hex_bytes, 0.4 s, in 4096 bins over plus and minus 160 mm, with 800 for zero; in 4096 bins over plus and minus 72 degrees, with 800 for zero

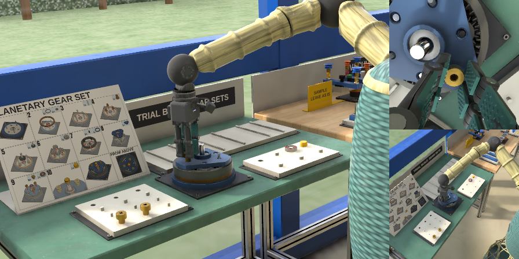R -49 507 1531, 0 100 0, -43 0 -90, 22. Camera 615, -2 28 96, 100 6 0

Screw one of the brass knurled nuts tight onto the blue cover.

800800800803802D20E26
